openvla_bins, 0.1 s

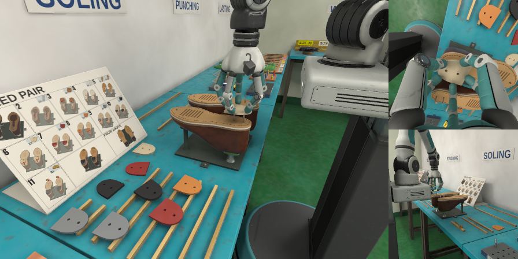R 122 -68 568, 1 88 48, -51 -41 76, 52, tips 0 -33 145, 33 -12 146, 20 28 146, -21 27 146, -33 -11 146. Base. Camera 1209, -1 -88 -48

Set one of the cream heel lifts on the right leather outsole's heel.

128 130 129 128 128 128 60 128 128 128 128 128 128 128 128 128 128 128 128 128 128 128 128 128 128
